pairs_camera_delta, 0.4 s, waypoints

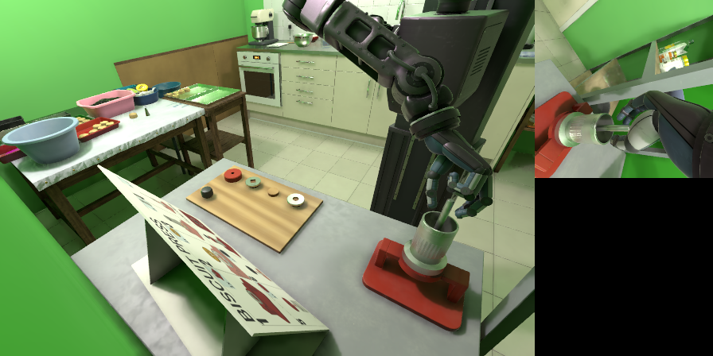R 285 44 389, -19 95 26, 78 30 -55, 24, tips 12 21 105, 20 58 106, 6 58 105, -8 33 55, -18 34 49. Base. Camera 1327, -7 -81 -58

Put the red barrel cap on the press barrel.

position x=-4 y=-20 z=-12 rotation rx=+0.2 ry=-0.5 rz=+0.6 grip=+43 thumb thumb_x=+0 thumb_y=-24 thumb_z=+0 index index_x=+0 index_y=+23 index_z=+0 middle middle_x=+0 middle_y=+23 middle_z=+0 ring ring_x=+0 ring_y=+0 ring_z=+0 little little_x=+1 little_y=+0 little_z=+0 | base forward=+0 left=+0 turn_left=+0.0
